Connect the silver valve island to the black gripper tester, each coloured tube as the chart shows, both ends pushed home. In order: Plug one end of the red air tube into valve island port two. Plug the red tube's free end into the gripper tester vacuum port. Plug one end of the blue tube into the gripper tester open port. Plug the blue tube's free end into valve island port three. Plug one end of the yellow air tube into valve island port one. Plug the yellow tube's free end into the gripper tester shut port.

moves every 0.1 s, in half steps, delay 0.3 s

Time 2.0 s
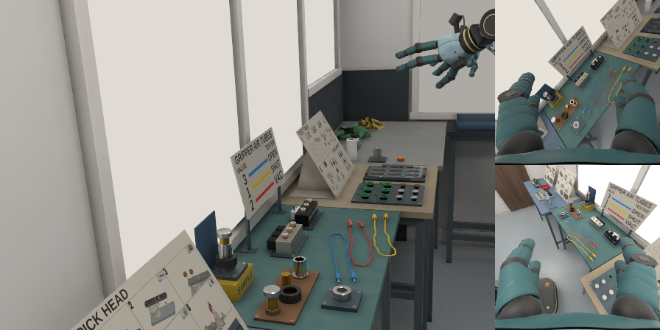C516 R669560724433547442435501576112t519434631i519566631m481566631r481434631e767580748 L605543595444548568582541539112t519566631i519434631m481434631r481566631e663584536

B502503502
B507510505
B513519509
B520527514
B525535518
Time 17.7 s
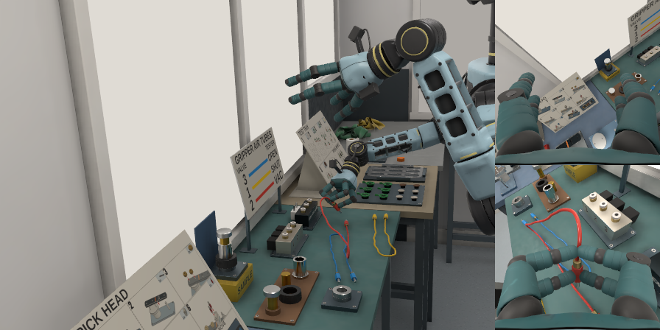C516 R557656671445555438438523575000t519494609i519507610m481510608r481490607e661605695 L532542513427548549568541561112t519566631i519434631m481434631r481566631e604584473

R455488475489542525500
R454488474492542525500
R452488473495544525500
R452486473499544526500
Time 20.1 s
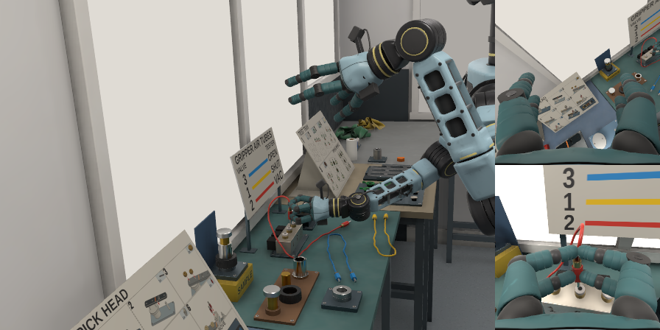C516 R522651658402505519519500598000t519494609i519507609m481510608r481490608e645621666 L532543513427548549568541561112t519566631i519434631m481434631r481566631e604584472

R499510504
R500508503
R499506502
R500506500
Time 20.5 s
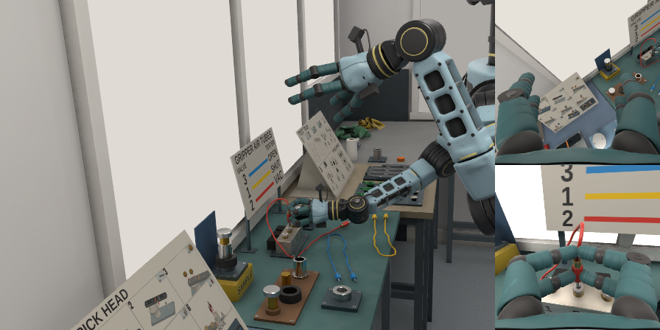C516 R521654659402505519519500598000t519494609i519507609m481510608r481490608e643620665 L532543513427548549568541561112t519566631i519434631m481434631r481566631e604584472

R500506500
R502506501
R502506501
R502506501
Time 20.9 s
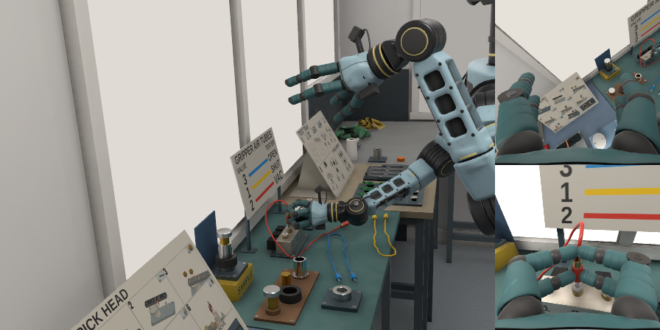C516 R520656659402505519519500598000t519494609i519507609m481510608r481490608e642620665 L532543513427548549568541561112t519566631i519434631m481434631r481566631e604584473

R502506501
hold
hold
hold
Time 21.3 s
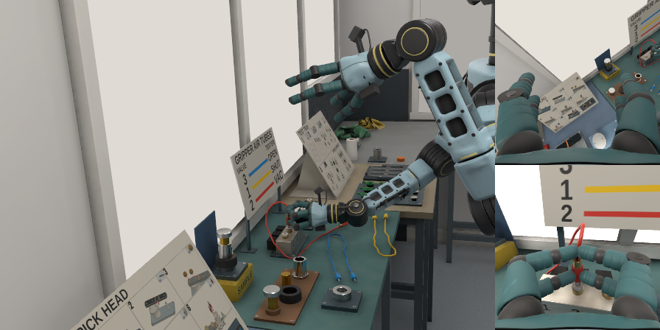C516 R520656659402505519519500598000t519494609i519507609m481510608r481490608e641620665 L532542513427548549568541561112t519566631i519434631m481434631r481566631e604584473

hold
R503506500
R503510500
R503516500
R503520500
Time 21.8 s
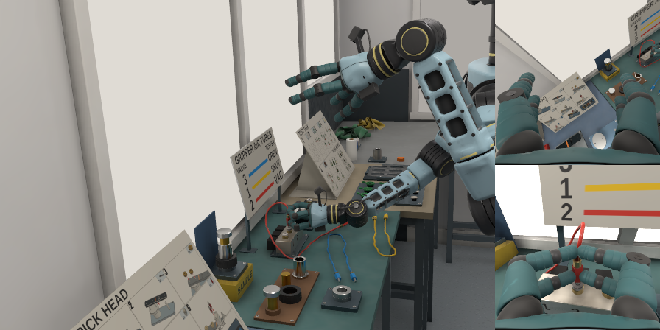C516 R520657659402505519519500598000t519494609i519507609m481510608r481490608e641620665 L532543513427548549568541561112t519566631i519434631m481434631r481566631e604584472

R502522501
R502522501
hold
hold
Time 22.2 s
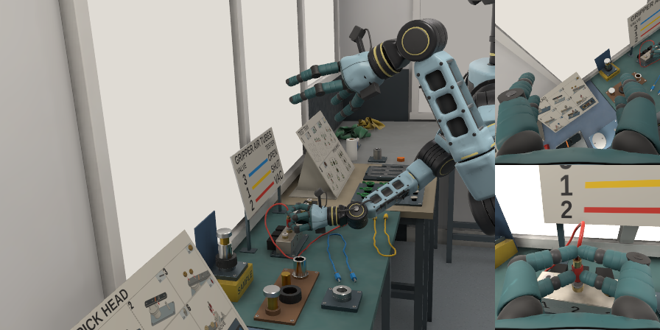C516 R520659659402505519519500598000t519494609i519507609m481510608r481490608e639619664 L533542513427548549568541561112t519566631i519434631m481434631r481566631e604584473

R502512501500500500500
hold
hold
R502508501
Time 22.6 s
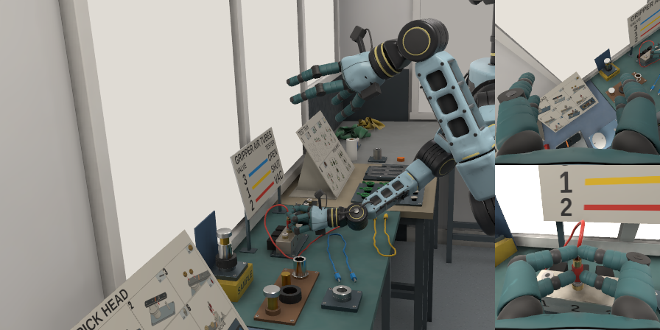C516 R520659659402504519519500598000t519494609i519507609m481510608r481490608e639619664 L533542512427548549568541561112t519566631i519434631m481434631r481566631e604584473

R502502501
R502498501
R502496501
hold
R503496500
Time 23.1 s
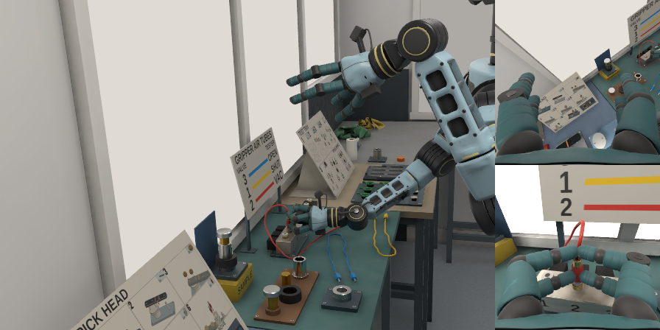C516 R520659659402505519519500598000t519494609i519507609m481510608r481490608e639619664 L533542513427548549568541561112t519566631i519434631m481434631r481566631e604584472

hold
hold
hold
Rt500507494i500489491m500492494r500509494
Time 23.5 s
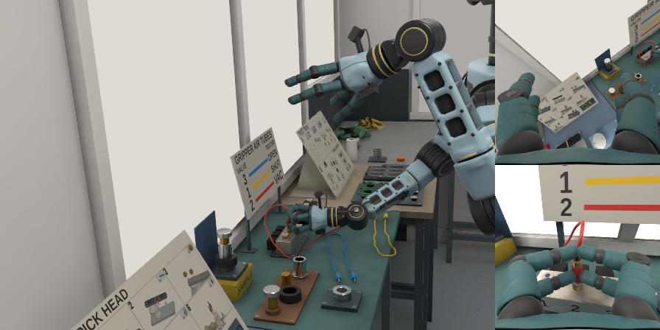C516 R520659659402505519519500598000t519494609i519507609m481510608r481490608e640620664 L532543513427548549568541561112t519566631i519434631m481434631r481566631e604584472

R502498501t500498497i500498495m500499497r500502497
Rt500490499i500509499m500507501r500493501
R502500501t500487500i500513500m500510501r500490501
R506500500t500487501i500514501m500511502r500489502
R511500499t500493501i500508501m500507502
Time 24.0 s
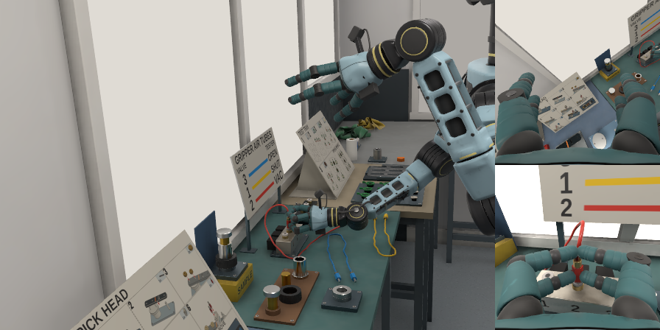C516 R520659659402504519519500598000t519491608i519508608m481511607r481489607e640620664 L532542513427548549568541561112t519566631i519434631m481434631r481566631e604584472

R521498497m500503501r500497501
R531494497
R542490494
R548486493497500500500
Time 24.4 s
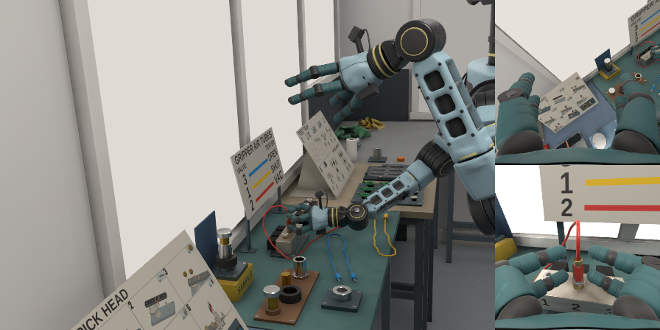C516 R521659659402505519519500598024t519480609i519520609m481520609r481480609e640620664 L532543513427548549568541561112t519566631i519434631m481434631r481566631e604584472

R545486496490498499500
R539490504480492496500
R534496513471486491500
R534500521463482488500
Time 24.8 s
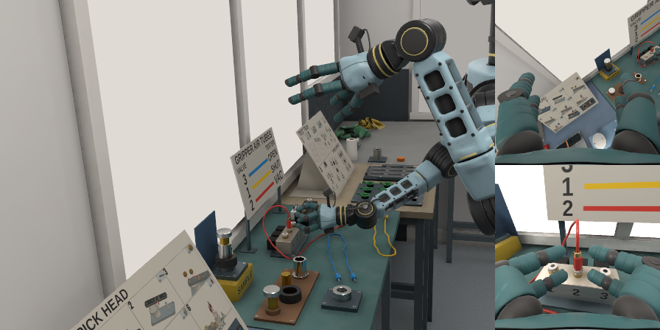C516 R528658657402505519519501598024t519480609i519520609m481521609r481479609e647622666 L532542513427548549568541561112t519566631i519434631m481434631r481566631e604584472

R539506528462480483500
R540508531463478482500
R541510535466474479500
R539512535470472477500
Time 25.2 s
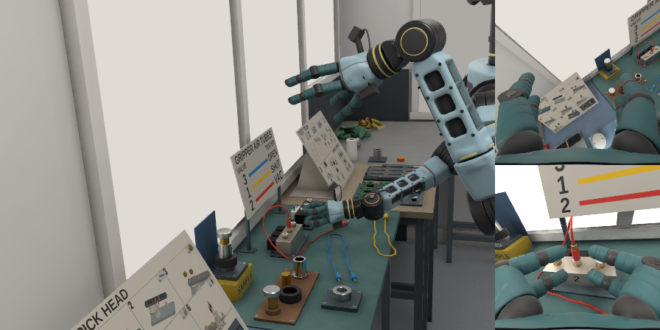C516 R534658660402515508511520597024t519480609i519520609m481521609r481479609e657620674 L532543513427548549568541561112t519566631i519434631m481434631r481566631e604584472

R539512538475468474500
R539512538479468472500
R539512538485466472500
R537512537489464470500
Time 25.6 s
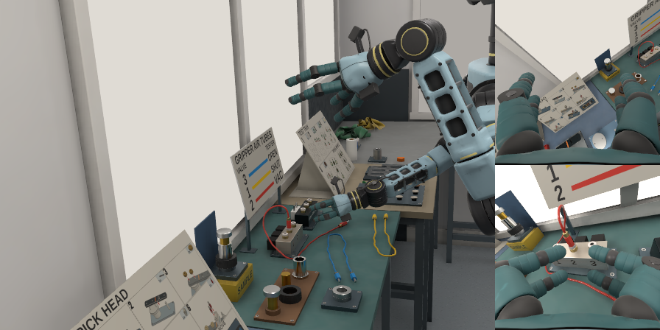C516 R540660665404527491501535594024t519480609i519520609m481521609r481479609e662616682 L532542513427548549568541561112t519566631i519434631m481434631r481566631e604584473

R536512535493462471500
R533508535499462470500
R531508534504462470500
R531506534507462470500
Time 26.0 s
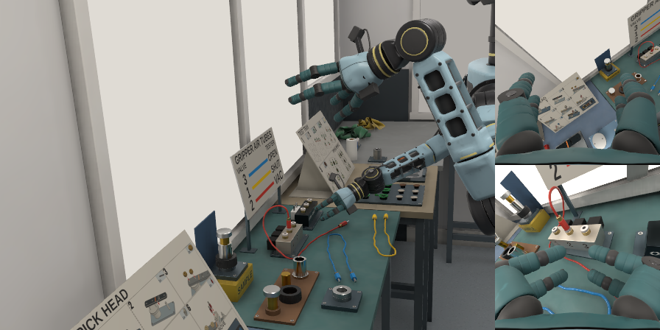C516 R548663671416543467488545588024t519480609i519520609m481521609r481479609e664608692 L532542513427548549568541561112t519566631i519434631m481434631r481566631e604584473

R531506531512462471500
R531502529516464472500
R529502527520464473500
R528500526523464472500
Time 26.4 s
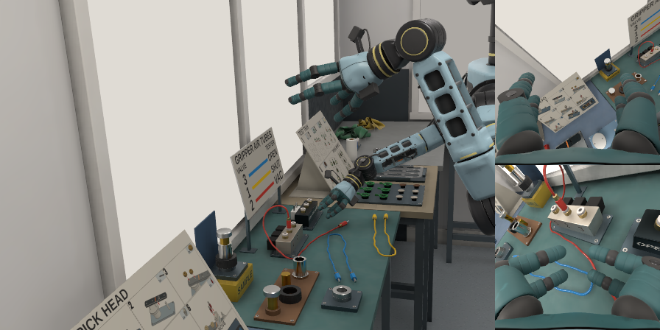C516 R553664675431555453478546586024t519480609i519520609m481521609r481479609e661603696 L532542513427548549568541561112t519566631i519434631m481434631r481566631e604584473

R525500523525466474500
R523500522526466475500
R522500521529468478500
R521498518531468479500
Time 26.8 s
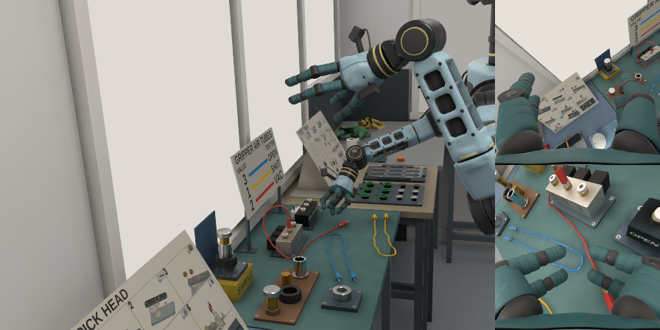C516 R558665680451570448467540585024t519480609i519520609m481521609r481479609e656598700 L532542513427548549568541561112t519566631i519434631m481434631r481566631e604584473

R520498517535470480500
R520498517535470480500
R518500515537472481500
R517500514535472483500
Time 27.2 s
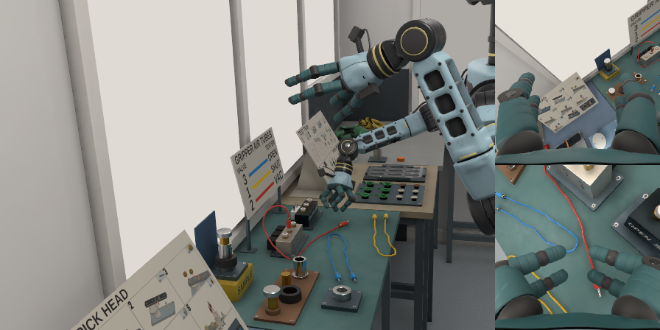C516 R563665684473585455454530584024t519480609i519520609m481521609r481479609e649593701 L532542513427548549568541561112t519566631i519434631m481434631r481566631e604584473

R515504513538474485500
R514506512538476485500
R514510509537478487500
R510514506533482489500
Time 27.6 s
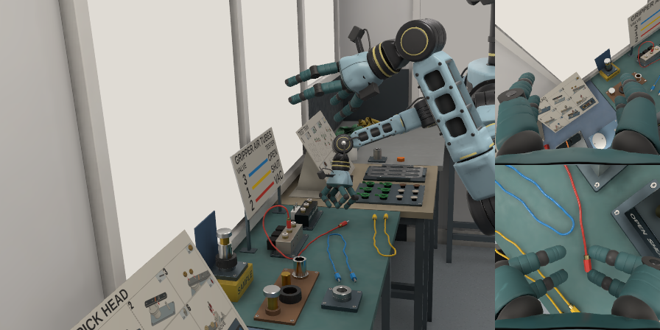C516 R565666686487594469444519581024t519480609i519520609m481521609r481479609e646591702 L532542513427548549568541561112t519566631i519434631m481434631r481566631e604584473

R509518505529486490500
R506518502524490494500
R504518501517492496500
R504516501513494497500
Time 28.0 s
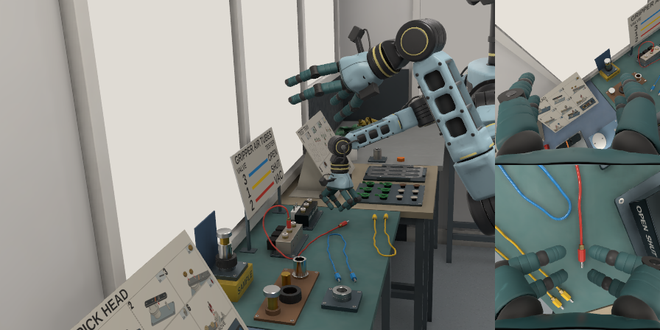C516 R568668688497599489435506576024t519480609i519520609m481521609r481479609e642589701 L532542513427548549568541561112t519566631i519434631m481434631r481566631e604584473

hold
hold
hold
hold
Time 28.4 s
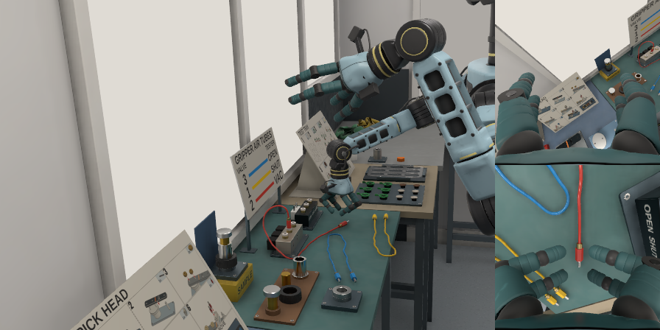C516 R568671689500600500431500573024t519480609i519520609m481521609r481479609e640590699 L532542513427548549568541561112t519566631i519434631m481434631r481566631e604584473

R502512501
R500528503500502500500
R502542504
R502546504500504500500
R502544501
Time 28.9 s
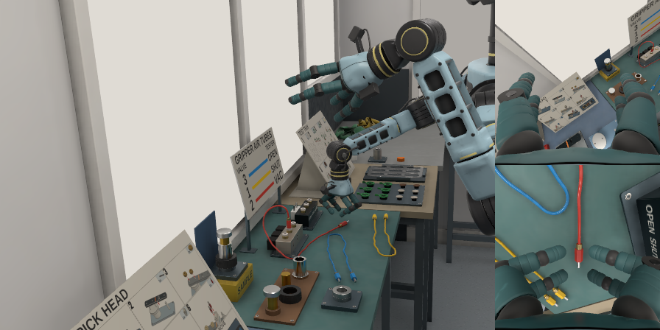C516 R568672689500600500431500573024t519480609i519520609m481521609r481479609e640590699 L532542513427548549568541561112t519566631i519434631m481434631r481566631e604584473

R502538501
R502530501
R503520503502500501500
R502510501
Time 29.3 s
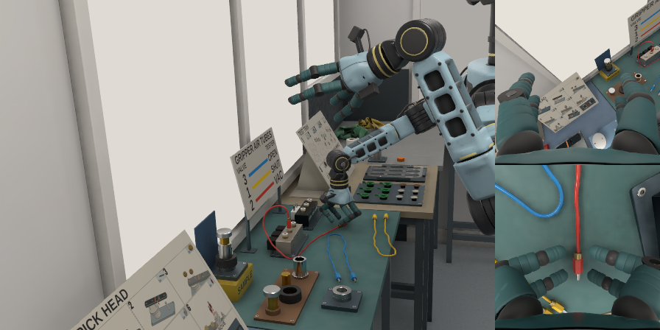C516 R568681689500600500433501574024t519480609i519520609m481521609r481479609e637594696 L532542513427548549568541561112t519566631i519434631m481434631r481566631e604584473

hold
hold
hold
Rt500505500i500495500m500495500r500505500
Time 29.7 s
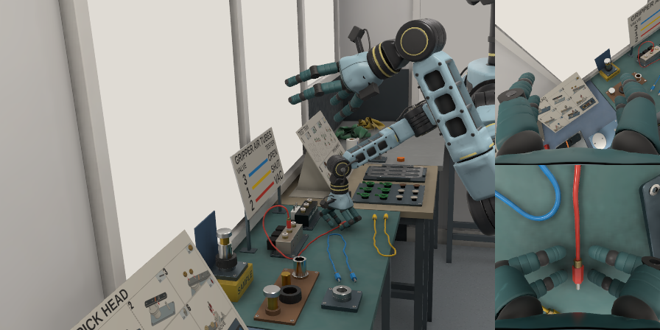C516 R568684690500600500433500574024t519480609i519520609m481521609r481479609e637595695 L532542513427548549568541561112t519566631i519434631m481434631r481566631e604584473

R503498500
Rt500505500i500495500m500495500r500505500
Rt500505500i500495500m500495500r500505500
Rt500505500i500495500m500495500r500505500
Rt500505500i500495500m500495500r500505500
Rt500505500i500495500m500499500r500503500
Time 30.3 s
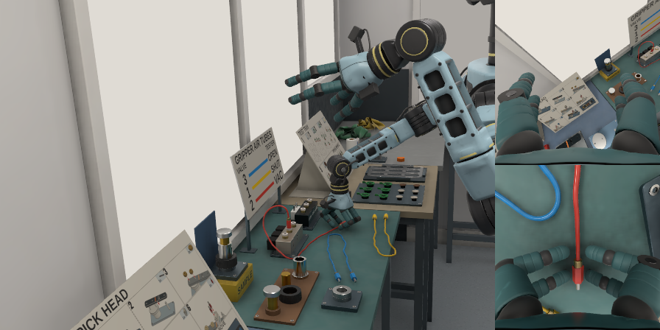C516 R568684689500600500433500574016t519484609i519516609m481516609r481484609e637595695 L532543513427548549568541561112t519566631i519434631m481434631r481566631e604584473

Rt500505500i500495500m500500499r500500499
Rt500505500i500495500r500499499
Rt500505500i500495500m500500499
Rt500506500i500495500
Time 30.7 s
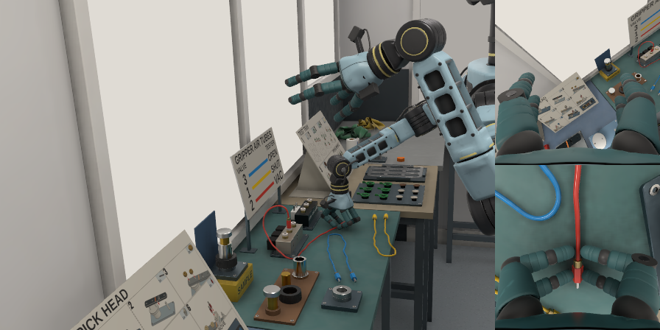C516 R568684689500600500433500574005t519490609i519511609m481513610r481487610e637595695 L532542513427548549568541561112t519566631i519434631m481434631r481566631e604584473

Rt500503497i500496497m500497498r500504498
Rt500504496i500494495m500494497r500506497
R502498501
R502494501r500505498
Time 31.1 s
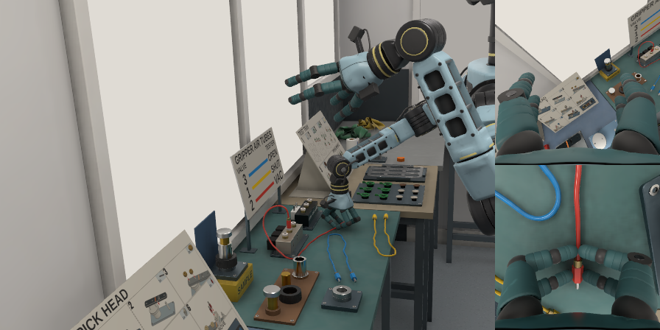C516 R568683689500600500433500574000t519494611i519509611m481514609r481486609e637595695 L532543513427548549568541561112t519566631i519434631m481434631r481566631e604584473

R502490501
R503486500m500497499
R503480500i500494496
R503474500t500505496i500493495m500496498r500504498
